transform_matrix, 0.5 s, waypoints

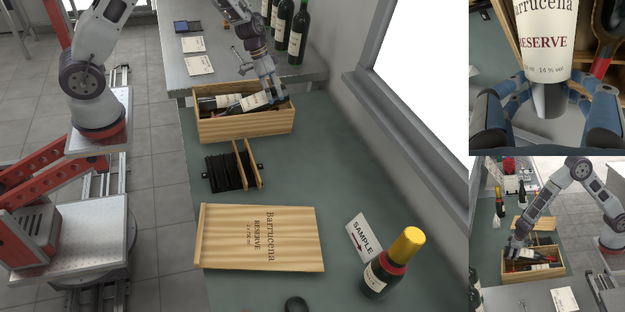R 877 -9 141, 32 -32 -89, 12 95 -30, 65, tips 19 -37 146, 18 43 146, -18 43 147, -18 -37 146. Base. Camera 537 -917 835, 14 67 -73, 98 -20 1
matrix: -0.941 0.123 0.316 0.877 0.015 0.946 -0.324 -0.009 -0.339 -0.300 -0.892 0.141; gripper: 0.065; thumb: 0.019 -0.037 0.146; index: 0.018 0.043 0.146; middle: -0.018 0.043 0.147; ring: -0.018 -0.037 0.146
base: 0.000 0.000 0.000

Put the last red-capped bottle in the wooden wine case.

matrix: -0.983 0.079 0.163 0.875 0.023 0.947 -0.320 -0.010 -0.179 -0.311 -0.933 0.099; gripper: 0.050; thumb: 0.019 -0.001 0.133; index: 0.018 -0.012 0.125; middle: -0.018 -0.012 0.125; ring: -0.018 0.014 0.124
